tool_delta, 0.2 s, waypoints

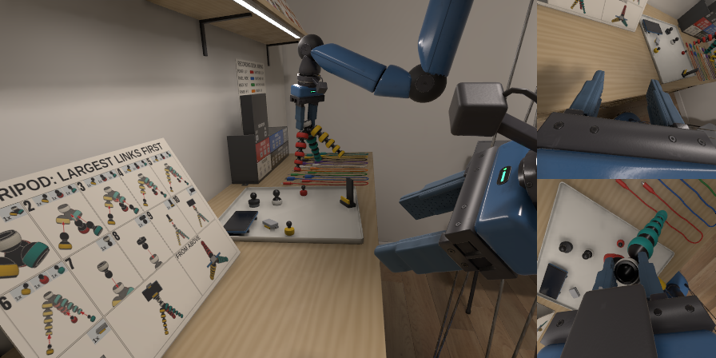R 107 115 1039, -9 98 20, 87 -2 49, 33. L 124 143 296, -47 50 73, 59 -43 68, 60. Base. Camera 1167, -2 26 96, 100 8 0

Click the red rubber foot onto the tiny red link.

R497487512477514479467 L500500500 B500500500
